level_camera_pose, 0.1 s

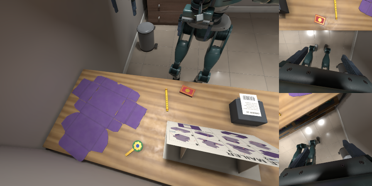R -134 404 744, 0 100 0, -90 0 44, 110. L 193 432 524, 0 100 0, -90 0 45, 110. Base. Camera 726, -11 88 47, 99 13 0
R467601436500600500410500544110 L548608381500600500410500545110 B500500500

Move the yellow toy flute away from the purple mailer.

B500499502
